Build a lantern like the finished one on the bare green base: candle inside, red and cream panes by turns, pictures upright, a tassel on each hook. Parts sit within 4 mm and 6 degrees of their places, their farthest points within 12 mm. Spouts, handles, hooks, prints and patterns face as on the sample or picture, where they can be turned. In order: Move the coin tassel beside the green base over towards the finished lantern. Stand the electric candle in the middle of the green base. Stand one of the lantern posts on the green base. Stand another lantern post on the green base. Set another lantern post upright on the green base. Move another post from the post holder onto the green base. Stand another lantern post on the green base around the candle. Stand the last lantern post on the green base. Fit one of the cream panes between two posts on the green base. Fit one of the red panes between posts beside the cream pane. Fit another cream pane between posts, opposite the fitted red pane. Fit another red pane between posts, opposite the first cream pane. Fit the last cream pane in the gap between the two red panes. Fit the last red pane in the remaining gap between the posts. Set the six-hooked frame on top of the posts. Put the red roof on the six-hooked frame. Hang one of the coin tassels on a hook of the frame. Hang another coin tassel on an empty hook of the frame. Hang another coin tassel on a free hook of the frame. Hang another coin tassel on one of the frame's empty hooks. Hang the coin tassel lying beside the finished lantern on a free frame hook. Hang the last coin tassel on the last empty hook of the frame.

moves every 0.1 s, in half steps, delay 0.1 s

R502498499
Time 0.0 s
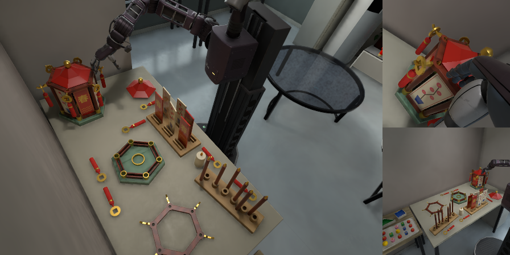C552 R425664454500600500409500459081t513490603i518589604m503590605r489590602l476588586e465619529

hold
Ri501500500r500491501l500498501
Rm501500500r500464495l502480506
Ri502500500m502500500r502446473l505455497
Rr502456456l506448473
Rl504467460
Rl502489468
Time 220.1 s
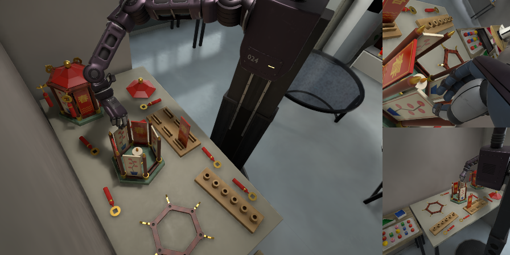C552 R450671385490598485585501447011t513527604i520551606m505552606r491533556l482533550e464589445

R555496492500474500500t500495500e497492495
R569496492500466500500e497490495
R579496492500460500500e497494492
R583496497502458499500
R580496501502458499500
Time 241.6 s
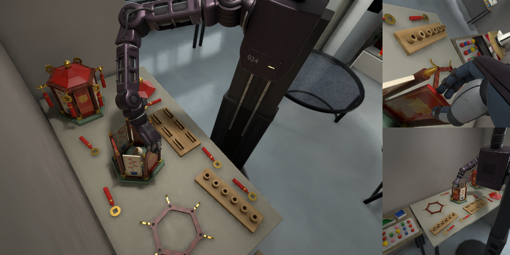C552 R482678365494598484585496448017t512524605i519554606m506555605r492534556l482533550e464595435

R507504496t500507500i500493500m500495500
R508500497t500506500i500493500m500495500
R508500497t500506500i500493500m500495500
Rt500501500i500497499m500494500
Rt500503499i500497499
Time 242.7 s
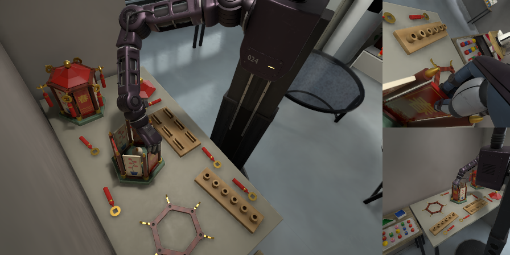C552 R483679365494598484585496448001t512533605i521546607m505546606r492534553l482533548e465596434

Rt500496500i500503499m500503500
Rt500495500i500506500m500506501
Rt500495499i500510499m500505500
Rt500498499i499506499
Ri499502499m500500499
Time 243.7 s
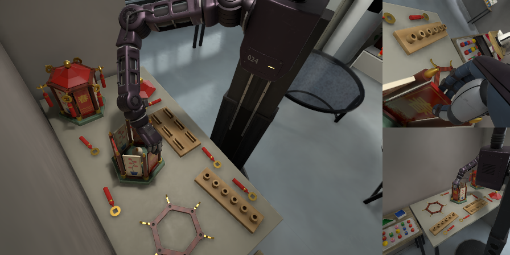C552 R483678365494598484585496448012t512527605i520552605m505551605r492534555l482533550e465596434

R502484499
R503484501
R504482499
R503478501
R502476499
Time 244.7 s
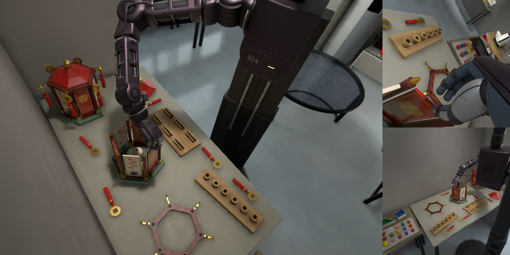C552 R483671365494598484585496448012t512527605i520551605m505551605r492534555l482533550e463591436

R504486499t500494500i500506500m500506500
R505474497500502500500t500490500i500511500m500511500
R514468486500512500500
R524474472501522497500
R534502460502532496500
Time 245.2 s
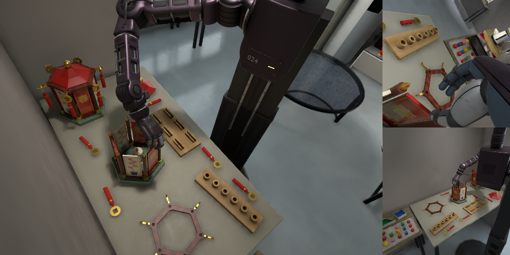C552 R484666363493598484582496443031t512518605i520561605m505561605r492534555l482533550e463589437

R536532454505536497500e499500445
R538552455505538497500e503506433
R538554455504538495500e509522438
R540554456503538493500e518554462
R540554456503540493500
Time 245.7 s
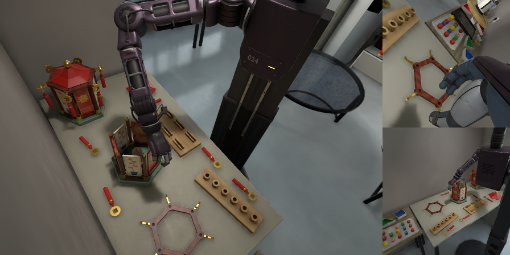C552 R491674353493599489564496423033t512517605i520562605m505562605r492534555l482533550e463590424

R538556455502542496500
R535556455502542496500
R535558455502542496500
R535556455502542496500
R536558457505542497500
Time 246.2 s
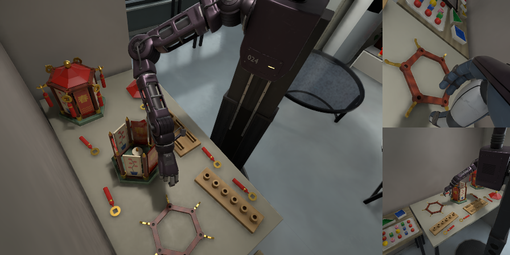C552 R501688342495600493535496406033t512517605i520562605m505562605r492534555l482533550e473612420

R535558455505542497500
R535558455503540498500
R535560455503540498500
R535560455503540498500
R533560459504538495500
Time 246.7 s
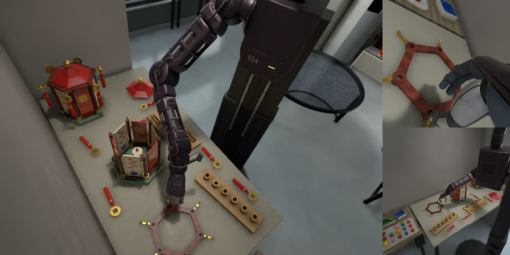C552 R510702331498600498501498400033t512517605i520562605m505562605r492534555l482533550e490630412

R524552472503526498500
R511538488502514499500
R503522498
hold
hold
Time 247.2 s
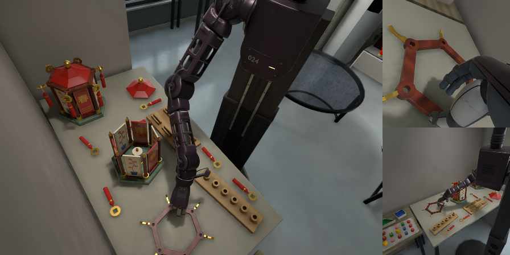C552 R514714324500600500482500402033t512517605i520562605m505562605r492534555l482533550e504637405

hold
R502508499
R502518499
R501532502
R501538502499502503500
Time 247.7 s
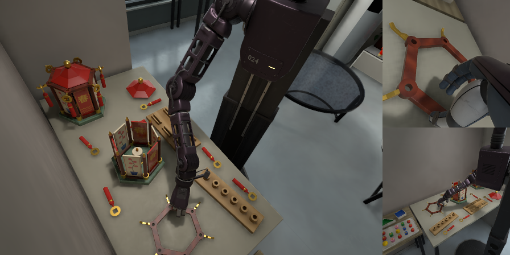C552 R514716324500600500482500402033t512517605i520562605m505562605r492534555l482533550e506638404

R503536501
R502526499
R500514500
hold
hold
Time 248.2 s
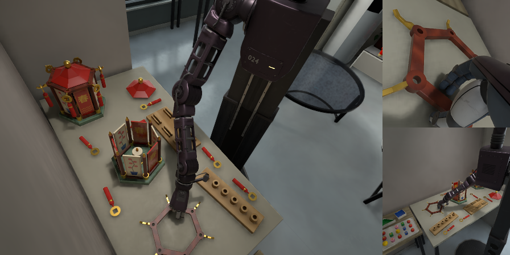C552 R514722324499600500481500402033t512516605i520562605m505562605r492534555l482533550e511639401

Rt501506500i500495500m500495500
hold
R501504502t500506500i500495500m500495500
Rt500506500i500495500m500495500
R502504499t500506500i500495500m500495500
Rt500507499i500495500m500495500
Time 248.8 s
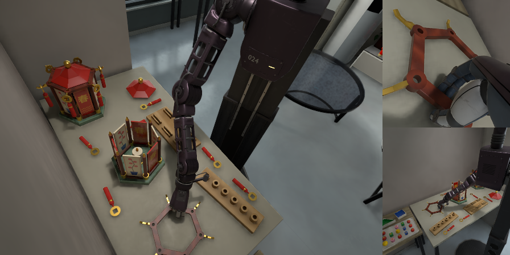C552 R514722325499600500481500402024t512519605i520557605m505556605r492534555l482533550e511639401

Rt501508499i500495500m500495500
Rt501508499i500495500m500495500
Rt501505500i500495500m500495500
Rt501507498i500498499m500498499
Rt502515496i499495498m500495497r500500499l500500499
Rt502523492i498492496m499492495r500500497l500500498
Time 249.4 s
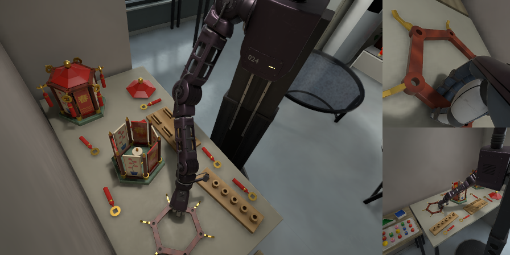C552 R514722324499600500482500402016t512521605i520550606m505550606r492534555l482533550e511639401

Rt503524492i498491497l501500498
R500504500i498490497m499491496l501500498
Rr500500498l501501498
Ri498490496m500490496r500500498l500500498
Rr500500498l500500498
hold
R500502500r500500498l500500498
R500494500
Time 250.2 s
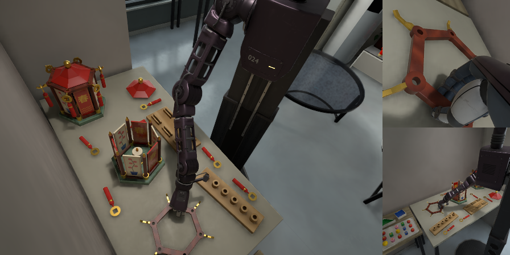C552 R514722324499600500482500402014t512523605i519550605m505550605r492534550l482533545e511639401

R500484500
R500470500500500500500t502523492r500501499l500501499e470492513
R503460501
R501454502
R503456501
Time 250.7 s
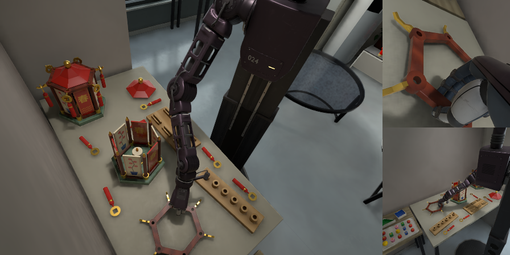C552 R514716325499600500481500402014t512524604i519551605m505551606r492534548l482534543e507638403

R502462499t503521493i499489496m500489494r499501499l500501499
R502472499
R503484501
R503494501
hold
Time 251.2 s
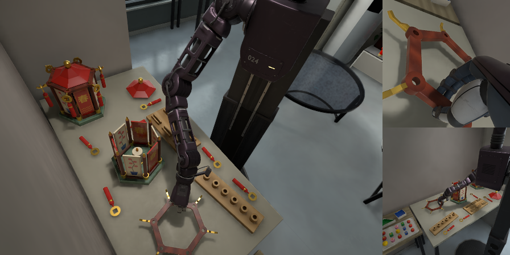C552 R514710325499600500482500402014t512524604i520550605m506551606r491535547l482535542e502636406

hold
R502488499
R503474501
R504452499498496501500
R508432502498494501500
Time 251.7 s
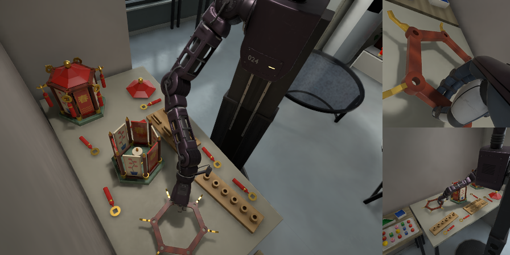C552 R514707325499600500482500402014t512524604i520550605m506551606r491535547l482535542e501636407

R517414500497486499500
R523404502496480501500
R531402503494472502500e452464504
R535402505493468500500
R538402506493466500500
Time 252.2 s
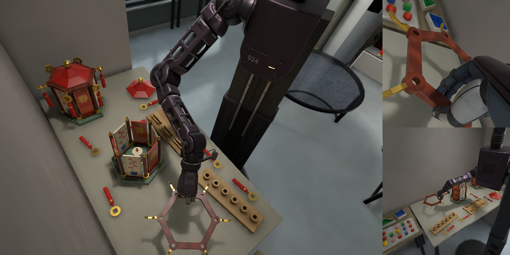C552 R519684325499600496498496400014t512524604i520550605m506551606r491535547l482535542e491630409

R538402503493466500500
R537408504494468502500
R531420503494472502500
R523442502496480501500t504521493m498488494r500501500
R516464502497486499500
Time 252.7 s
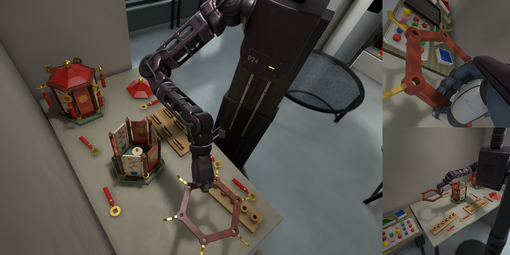C552 R527662326499600490524491403014t512524604i520550605m506551606r491535547l482535542e483621407

R510482501
hold
hold
hold
B500499499
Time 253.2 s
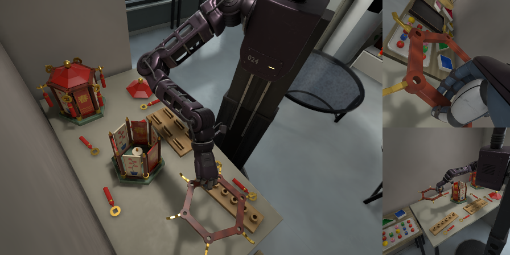C552 R528659326500599490528490405014t513524604i520550605m505551605r491536547l482535542e481619406

B499494494
B496483483
B493471471
B490460461
B488451452
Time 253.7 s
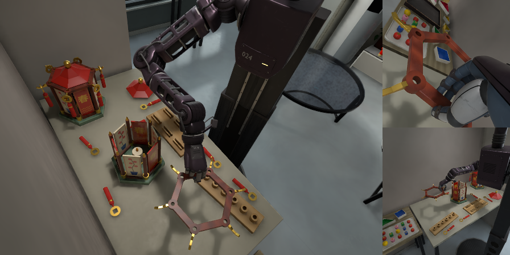C552 R518659334499600490523491403014t513524604i520550605m505551606r491536547l482535542e476619415

B486446446
B485444443
B485444444
B486448448
B488454453
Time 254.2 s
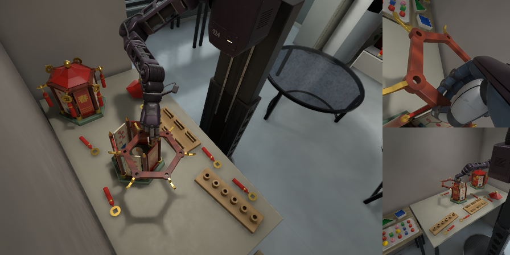C552 R482659373498599490503490401014t513524604i520550605m505550605r491536547l482535542e458619458

B490462461
B493473473
B497485485
R504500495
hold
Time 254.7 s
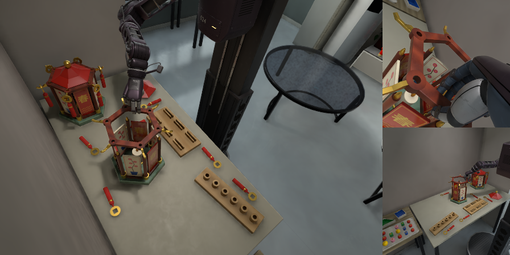C552 R466659395497599490493490401014t513524604i520551605m505550605r491536547l482535542e451619486

hold
hold
hold
hold
hold
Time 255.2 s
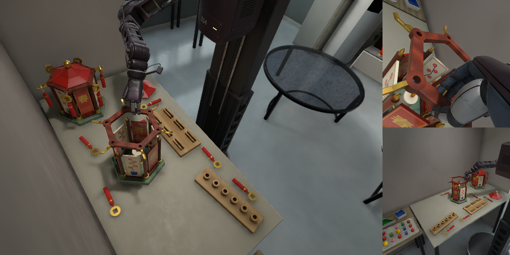C552 R466659394497599490493490401014t513524604i520551605m505550605r491536547l482535542e451619486

Rt502521493
hold
hold
hold
R503510498
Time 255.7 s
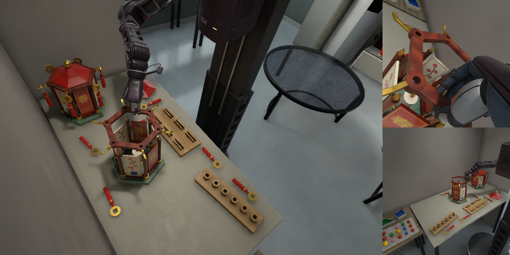C552 R467659394497599490493490401014t512524604i520550605m505550605r491536547l482535542e451619486

R505522497
R505530497
R502528499
R503520501
hold
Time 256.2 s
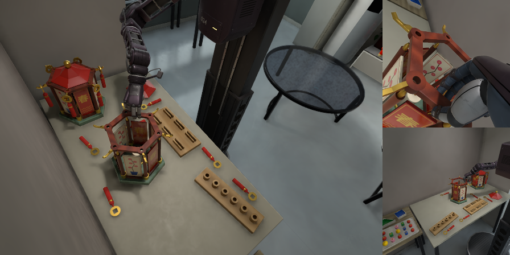C552 R467665394497599491493490401014t512524604i520550605m505550605r491536547l482535542e452621486

hold
hold
hold
R501502497500498500500
R501504497499496498500
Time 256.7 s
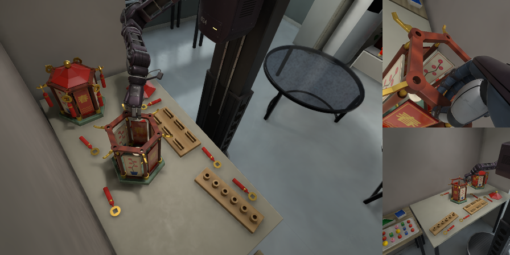C552 R467665394497599490493490401014t512524604i520550605m505550605r491536547l482535542e453622486

R501506497499494498500
R501506497497494499500
hold
R502500499500498500500
hold
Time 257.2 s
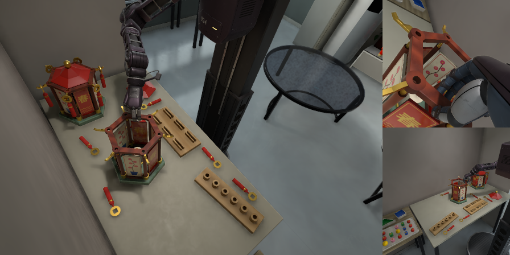C552 R466667393498599489497489401014t512524604i520550605m505550605r491536547l482535542e452621486

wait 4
R504500499
hold
hold
R503498501
hold
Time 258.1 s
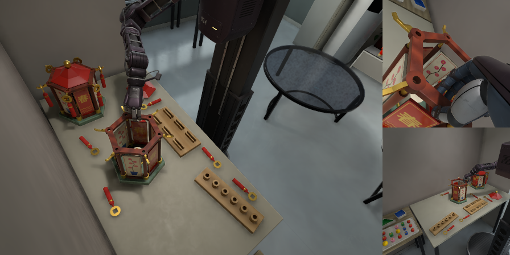C552 R467667394498599490497490401014t512524604i520550605m505550605r491536547l482535542e452621486

hold
R502500499
R502502499t501520493m499488493
R503506501
R503508501
R503508501
R502506499
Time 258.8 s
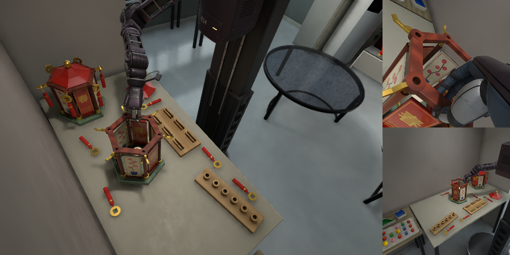C552 R467668394498599490497490401014t511524604i520550605m504550605r491536547l482535542e453621486

R502504499
hold
hold
hold
R502502499
R502504499500500500500
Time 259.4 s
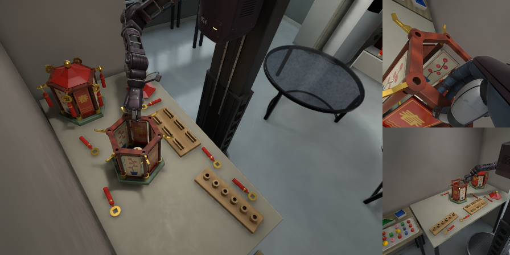C552 R467669394498599490497490401014t511524604i520550605m504550605r491536547l482535542e453622486

R503504498502500499500
R503502498501500497500
R503502498
hold
hold
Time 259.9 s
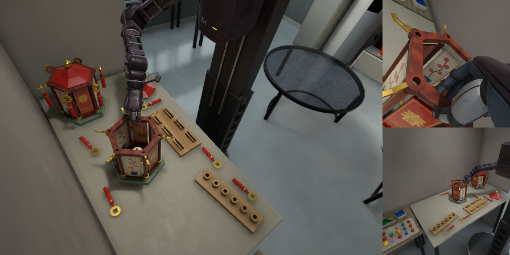C552 R467670394499600490497490401014t511524604i520550605m504550605r491536547l482535542e453622486

hold
R502504499
R502508499
R503512498
R503512498503500501500
R503510498
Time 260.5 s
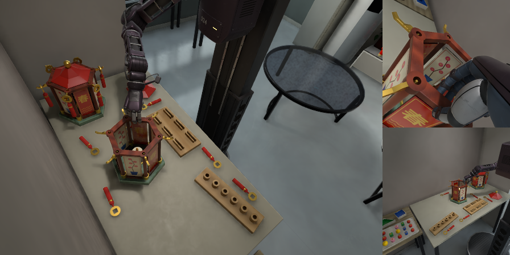C552 R467672394499600491497491401014t511524604i520550605m504550605r491536547l482535542e454622486

R503508498
R502500499
hold
hold
hold
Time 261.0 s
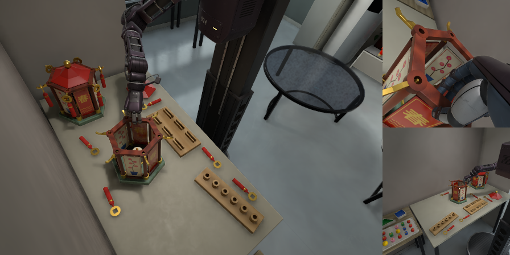C552 R467672393499600492497492400014t512523604i520550605m504550604r491536547l482535542e454622485

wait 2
R503498501t502520494m500490495
Rt501509498i499495498m501496498
Rt500499500i500501500m500501500
Rt500497500i500503500m500503500
Rt500496500i500504500m499504500
Rt500492500i500511500m500510500r500500501l500499501
Rt501495500r500498505l500498504
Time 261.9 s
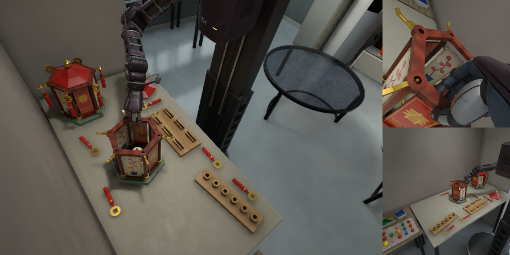C552 R467672394499600492497492400020t512520605i520553605m504553605r491536547l482535542e454622486

Rt501498500i500507500m501507500r500499503l500499503
Ri500502500r500498505l500500504
R502496499t500496500i500505500m501505500r500499504l501500503
R502486499r500499504l501499503
R502470499r500500502l501499502
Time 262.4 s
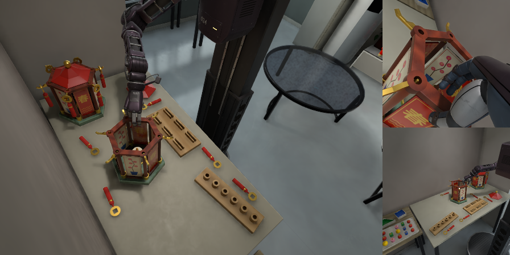C552 R467672394499600492497492400034t512516605i520563605m505563605r491534553l481534547e454622485

R502454499m500502500r500500501
R502448499l500500501
R502458499
R502474499l500500501
R503488501
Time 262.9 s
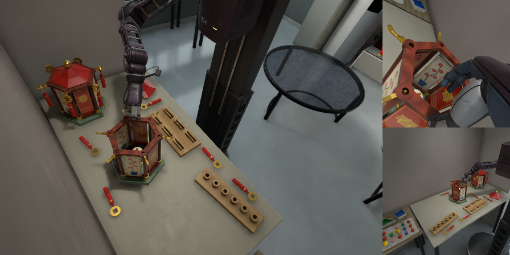C552 R467662394499600491497491400042t512512605i520567605m505567605r492534555l482533549e451619485

hold
hold
hold
B500500497
B500500485
B500500468
